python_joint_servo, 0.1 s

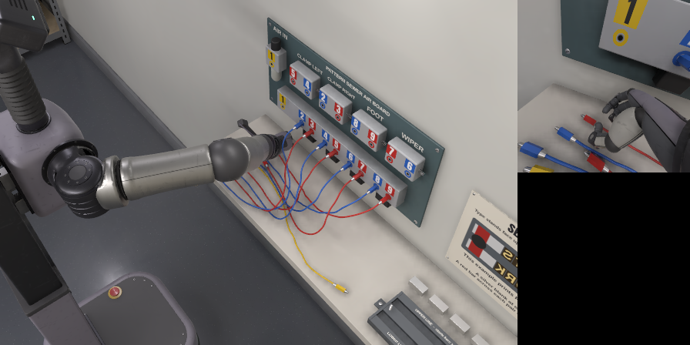R joints 97 30 40 83 14 13 -29, 609 -68 34, 9 52 -85, 99 -16 0, 11, tips 14 23 90, 14 56 91, 5 37 62, -8 34 55. Torso joints 775. Base. Camera -62 -953 1269, 36 52 -77, 80 -60 -4
arm.servo_j([1.692, 0.520, 0.701, 1.449, 0.237, 0.235, -0.511])
arm.gripper.move(0.011)
arm.move_thumb(0.014, 0.023, 0.090)
arm.move_index(0.014, 0.056, 0.091)
arm.move_middle(0.005, 0.037, 0.062)
arm.move_ring(-0.008, 0.034, 0.055)
torso.move(0.775)
base.move(0.000, 0.000, 0.000)

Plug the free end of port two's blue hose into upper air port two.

arm.servo_j([1.696, 0.535, 0.704, 1.472, 0.225, 0.236, -0.516])
